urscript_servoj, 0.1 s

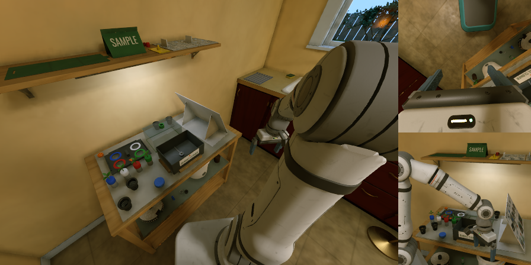R joints 31 3 124 0 52 -31, 381 -197 262, 0 0 -100, 0 100 0, 110. Torso joints 533. Base. Camera 6 141 751, 73 -7 -68, -10 -99 0
servoj([0.5492, 0.0573, 2.1683, -0.0005, 0.9147, -0.5497])
rq_move(0)
set_torso([0.533])
set_base([0.000, 0.000, 0.0000])

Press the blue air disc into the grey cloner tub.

servoj([0.5434, 0.0566, 2.1688, -0.0004, 0.9147, -0.5526])
set_base([0.027, -0.001, 0.1061])
